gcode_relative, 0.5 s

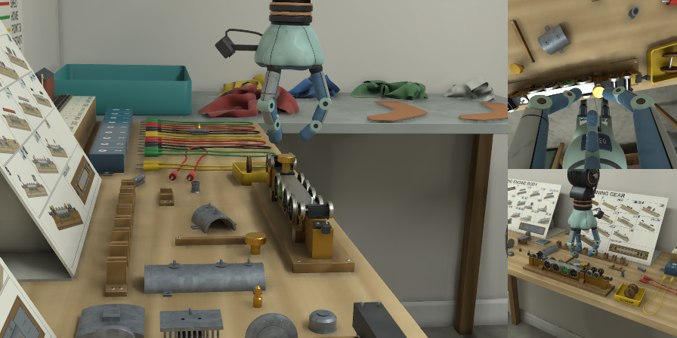R 405 36 120, 0 0 -100, -46 -89 0, 37, tips 0 -27 147, 23 13 147, -23 13 147. Base. Camera 340 1053 304, 10 -97 -23, -99 -11 3

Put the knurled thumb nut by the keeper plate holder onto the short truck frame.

G91 G1 X4.3 Y43.6 Z-0.2 A0.3 B0.1 C45.4 S37.1
